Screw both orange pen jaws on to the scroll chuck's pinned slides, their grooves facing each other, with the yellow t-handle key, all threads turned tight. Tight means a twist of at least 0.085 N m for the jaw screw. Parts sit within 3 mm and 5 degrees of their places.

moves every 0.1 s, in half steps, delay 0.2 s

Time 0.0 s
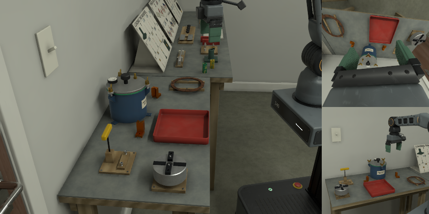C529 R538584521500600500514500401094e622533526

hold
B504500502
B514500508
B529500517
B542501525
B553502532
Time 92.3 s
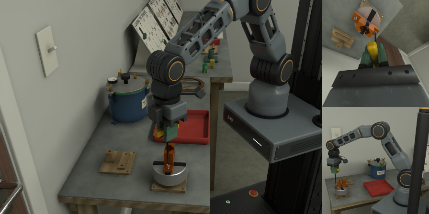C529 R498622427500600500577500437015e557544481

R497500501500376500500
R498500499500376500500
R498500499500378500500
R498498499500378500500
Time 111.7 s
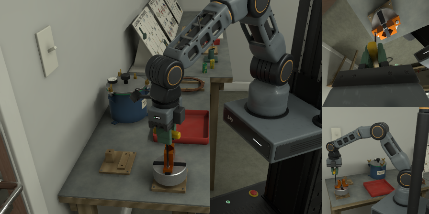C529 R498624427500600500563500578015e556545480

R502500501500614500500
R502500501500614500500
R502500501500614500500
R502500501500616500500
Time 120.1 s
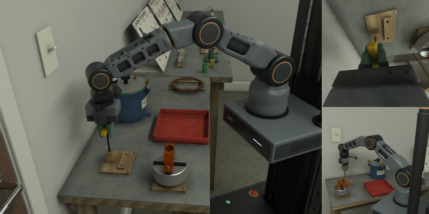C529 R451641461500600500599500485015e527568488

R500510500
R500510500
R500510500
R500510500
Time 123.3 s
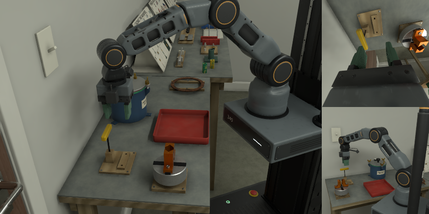C529 R464622459500600500599500485050e540552490

hold
hold
hold
hold
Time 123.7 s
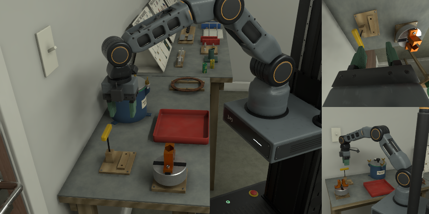C529 R466622459500600500599500485050e541551490

hold
hold
hold
hold
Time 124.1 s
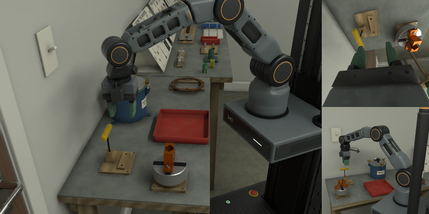C529 R466622459500600500599500485050e541551490

hold
hold
hold
hold
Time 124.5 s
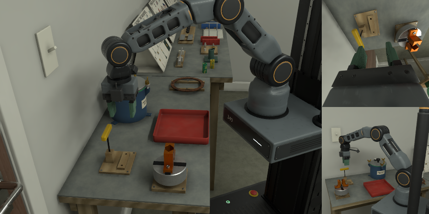C529 R466622459500600500599500485050e541551490

done
